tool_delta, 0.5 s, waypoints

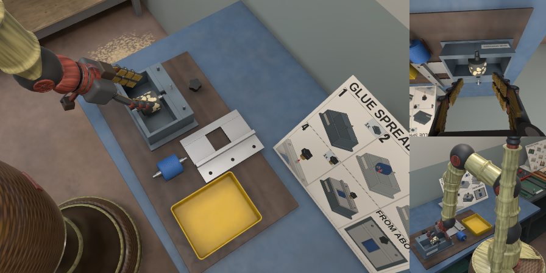R -144 691 406, 51 80 31, -53 1 85, 76. Camera 832, 3 92 38, 100 -4 0

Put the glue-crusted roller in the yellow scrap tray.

R531501564499500500500
